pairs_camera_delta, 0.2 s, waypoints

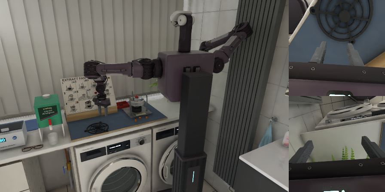R 471 -123 1566, 0 94 34, -93 13 -35, 110. L -314 135 1448, 0 94 35, -90 -15 42, 46. Base. Camera 739, 0 -94 -34

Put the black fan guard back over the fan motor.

R: position x=+0 y=+0 z=+0 | L: position x=-30 y=+36 z=-19 rotation rx=-0.1 ry=-19.9 rz=-7.4 | base forward=+0 left=+0 turn_left=+0.0
